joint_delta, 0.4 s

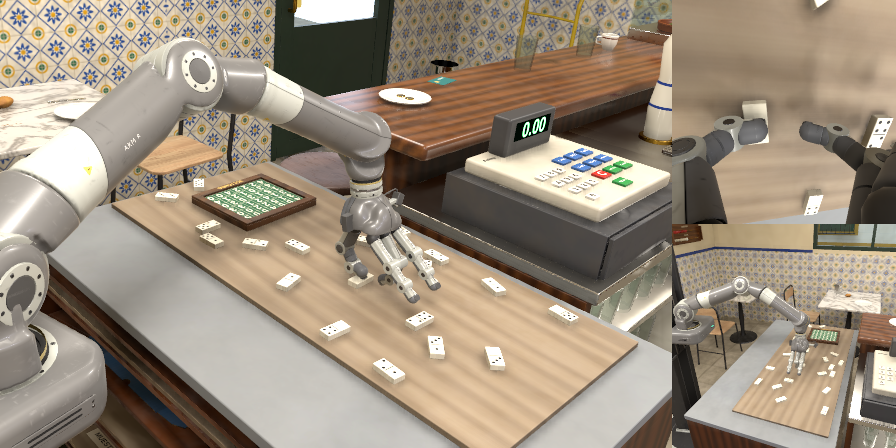R joints -11 64 -31 61 2 69 67, 771 -106 33, 1 -18 -98, -19 -97 17, 32, tips 0 -29 158, 30 124 157, 0 26 160, -30 124 157. Torso joints 827. Base. Camera -306 -677 738, 76 47 -44, 55 -83 7

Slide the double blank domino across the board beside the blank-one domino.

R451491499524490524527503t500498502i500500500m500500499r500500500 B500500500
